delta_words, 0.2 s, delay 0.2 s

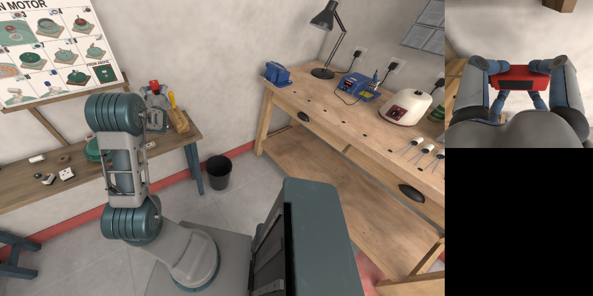R -321 447 771, -24 3 97, 68 -71 19, 57, tips 0 -37 156, 39 0 156, 0 38 156, -40 0 157. Base. Head -78 48. Camera 701, 0 74 67, 100 0 0

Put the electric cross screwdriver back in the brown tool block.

R right 64 down 8 away 27 tipaway 0 close 15t500528488i454495473m501458477r545495475 B500500500 E500500
